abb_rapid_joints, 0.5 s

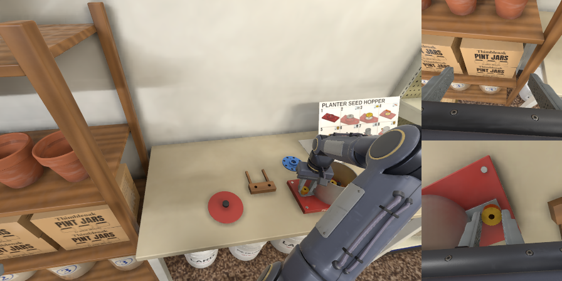R joints 66 22 19 92 -25 53 -1, 316 -570 919, 0 -1 -100, 57 82 0, 29. L joints 33 -31 -9 130 41 44 91, 329 340 1138, 80 -17 -57, -23 -97 -4, 110. Torso joints 524. Base. Camera 49 -37 1548, 70 -31 -64, -41 -91 0
T_ROB_R: MoveAbsJ [66.0,22.2,19.2,92.3,-25.5,53.2,-1.0], vmax, fine, tool0;
T_ROB_R: g_MoveTo 28.7;
T_ROB_L: MoveAbsJ [33.5,-31.2,-8.8,130.2,41.0,43.6,91.3], vmax, fine, tool0;
T_ROB_L: g_MoveTo 110.0;
Set_torso [524.2];
Set_base [0.0,0.0,0.0];

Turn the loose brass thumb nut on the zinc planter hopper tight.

T_ROB_R: MoveAbsJ [57.7,21.3,8.2,92.8,-19.8,51.9,57.9], vmax, fine, tool0;
T_ROB_R: g_MoveTo 0.0;
T_ROB_L: MoveAbsJ [33.4,-31.1,-9.0,130.1,41.1,43.6,91.1], vmax, fine, tool0;
Set_base [-0.2,0.3,0.0];
